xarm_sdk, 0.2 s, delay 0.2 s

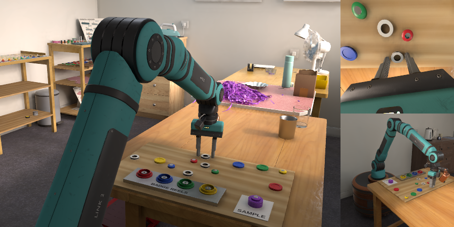R 883 -179 26, 0 0 -100, 0 100 0, 42. Camera -244 -292 508, 94 21 -29, 22 -97 3
arm.set_servo_cartesian([883.0, -178.5, 25.6, -180.0, 0.0, 180.0])
arm.set_gripper_position(322)

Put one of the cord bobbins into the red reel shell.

arm.set_servo_cartesian([883.4, -178.3, 24.8, -180.0, 0.0, 180.0])
arm.set_gripper_position(214)
